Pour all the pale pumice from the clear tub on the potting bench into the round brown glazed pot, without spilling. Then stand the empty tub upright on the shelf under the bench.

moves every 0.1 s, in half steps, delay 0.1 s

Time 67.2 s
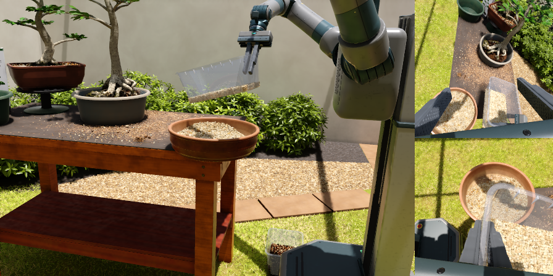C516 R538538603479582447412507546012e591465710 L506441566448574543512457589128e560442472

R519446366491508485500e441442401
R521446365489508484500e444450400
R521446365489508484500e445458403
R523446366488506481500e446468404
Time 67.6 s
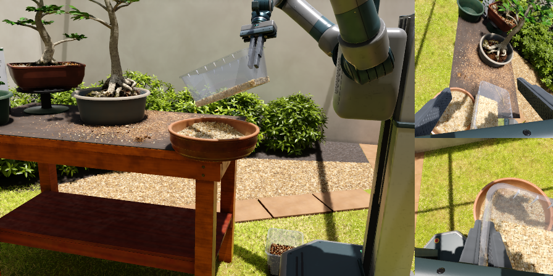C516 R541530582486581443416520550012e581458695 L506441566448574543512457589128e560442472

R523444366486506480500e445478406
R523444366484504476500e446486408
R523444366482504475500e445494410
R524444365481504474500e442504411
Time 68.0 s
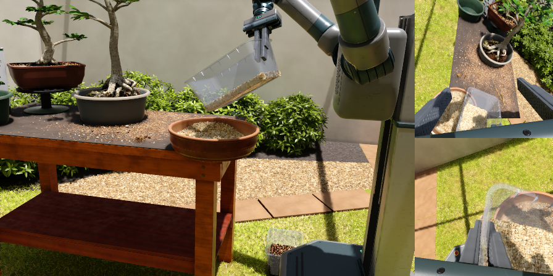C516 R544522560495577436421536550012e572455681 L506441565448574543512457589128e560442472

R525444367482502472500e441514412
R525442370480500471500e439524416
R523444378480500471500e441532420
R520450395482500475500e448534431
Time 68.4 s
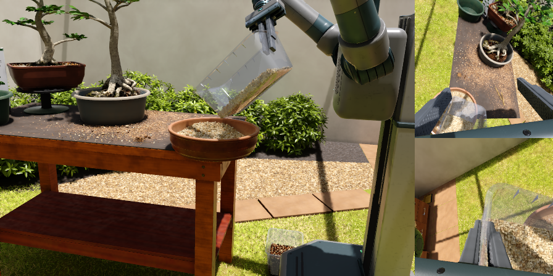C516 R548514539506569428429554546012e563458668 L506441565448574543512456589128e560442472

R516458416485500479500e459530444
R512470449e475520464
R507482476e488510481
Re496502491
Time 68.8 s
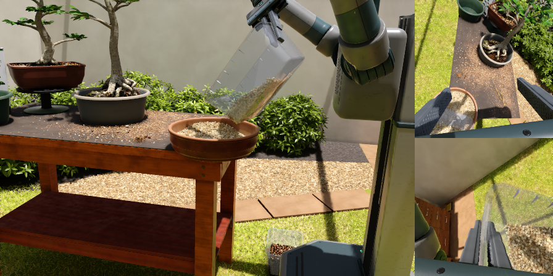C516 R550509526514562423436565541012e558462661 L505441565448574543512456589128e560442472

R503494502502500501500e500498496
Re501496498
R502498504503500499500e501496498
Re501496498
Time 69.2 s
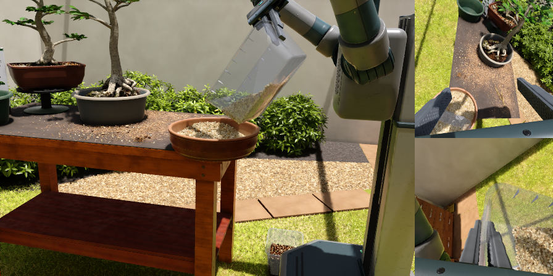C516 R550508525515561422437566540012e557463661 L506441565448574543512456589128e561442472

R502496504503500499500e501498498
Re501498498
Re501498498
Re501496498
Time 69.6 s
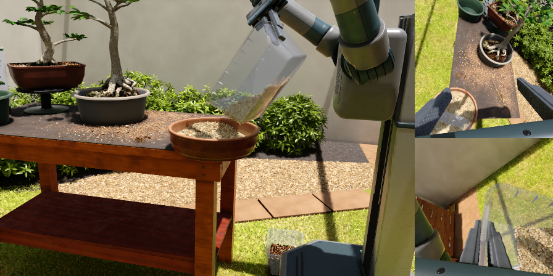C516 R550508525516561422438567540012e557463661 L505441565448574543512456589128e560442472

R503496502e501496498
Re501496498
Re502496497
Re501498498
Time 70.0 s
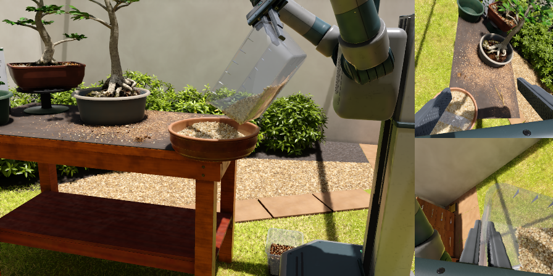C516 R550508525516561422438567540012e557463661 L506441565448574543512456589128e560442472

Re501498498
Re501498498
Re501496498
Re503496499
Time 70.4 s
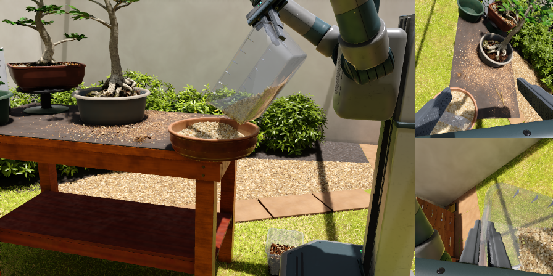C516 R550508525516561422438567540012e557463661 L505441565448574543512456589128e560442472

Re503496499
Re503496499
Re501496498
Re501496498
